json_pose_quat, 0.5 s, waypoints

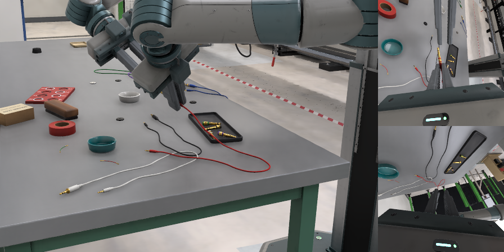R 657 81 132, -42 72 -55, -88 -17 45, 20. L 648 164 106, -41 -57 -71, -78 -18 59, 7. Base. Camera 1053 1083 387, -40 -86 -32, -91 42 1
{"right": {"position": [0.657, 0.081, 0.132], "rotation": [0.110, -0.611, 0.635, 0.461], "gripper": 0.020}, "left": {"position": [0.648, 0.164, 0.106], "rotation": [0.380, 0.767, -0.516, -0.011], "gripper": 0.007}, "base": [0.000, 0.000, 0.000]}

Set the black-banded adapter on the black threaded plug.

{"right": {"position": [0.621, 0.075, 0.127], "rotation": [0.258, -0.883, 0.270, 0.283]}, "left": {"position": [0.648, 0.164, 0.107], "rotation": [0.381, 0.768, -0.515, -0.012], "gripper": 0.000}}
